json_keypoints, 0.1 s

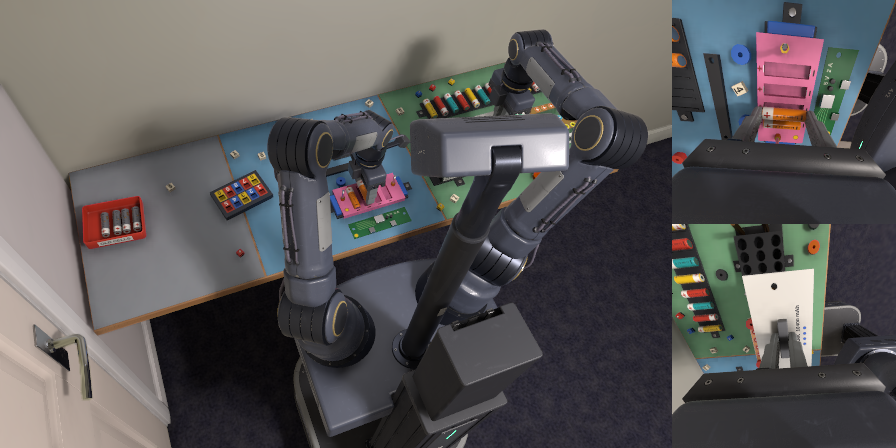R 372 -382 197, 0 0 -100, -100 0 0, 13. L 381 -49 53, 0 0 -100, -100 0 0, 62. Base. Camera -326 335 1202, 47 -21 -86, -35 -94 4
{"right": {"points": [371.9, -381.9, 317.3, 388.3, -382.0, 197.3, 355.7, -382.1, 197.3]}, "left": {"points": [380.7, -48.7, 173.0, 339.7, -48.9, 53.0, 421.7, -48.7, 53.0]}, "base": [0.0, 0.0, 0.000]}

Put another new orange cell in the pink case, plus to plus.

{"right": {"points": [371.9, -381.8, 317.6, 382.2, -382.0, 197.6, 361.8, -382.1, 197.6]}, "left": {"points": [381.4, -49.5, 167.4, 346.5, -49.7, 47.4, 416.4, -49.5, 47.4]}, "base": [-0.1, 0.0, 0.000]}
